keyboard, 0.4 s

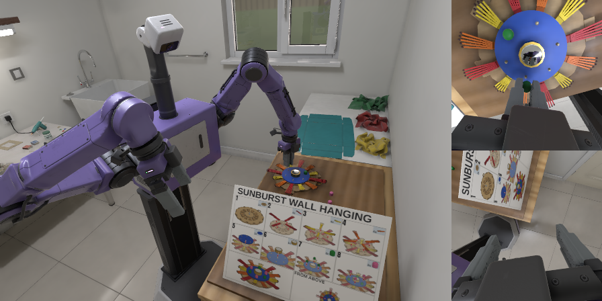R -138 386 458, 31 95 -1, -2 0 -100, 94. L 228 712 1017, 0 100 0, -84 -1 -55, 14. Base. Camera 791, -5 52 85, 100 9 0

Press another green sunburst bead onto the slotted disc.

L> d3 f22 s1 x14
